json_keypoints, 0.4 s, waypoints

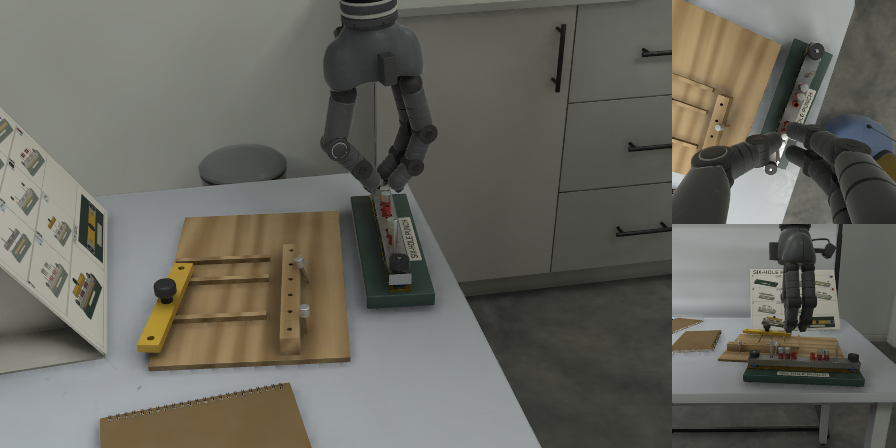R 706 23 123, -6 -4 -100, -81 -58 7, 3, tips 0 -14 176, 15 11 177, -15 12 178. Camera 504 907 553, 25 -84 -48, -96 -26 -3
{"arm": {"points": [712.4, 27.7, 243.2, 715.0, 29.9, 122.7, 696.3, 16.6, 124.2], "thumb": [0.0, -13.8, 175.8], "index": [15.2, 10.8, 177.4], "middle": [-15.2, 12.5, 177.6]}}

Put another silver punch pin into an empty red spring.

{"arm": {"points": [723.9, 67.4, 239.9, 732.4, 69.2, 118.9, 698.3, 63.7, 121.4], "thumb": [0.0, -19.6, 176.6], "index": [15.2, 17.8, 178.4], "middle": [-15.2, 16.6, 177.7]}}
